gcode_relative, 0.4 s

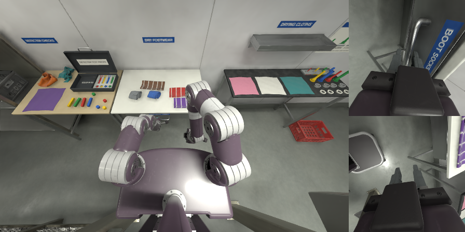R 313 -97 957, 36 13 -92, 93 -11 34, 34. L 550 151 765, 70 0 -71, 71 0 70, 31. Base. Head 0 60. Camera 10 0 1781, 50 0 -87, 0 -100 0

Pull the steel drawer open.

T2 G91 G1 X2.6 Y0.1 Z2.1 A0.0 B0.0 C0.0 S13.0
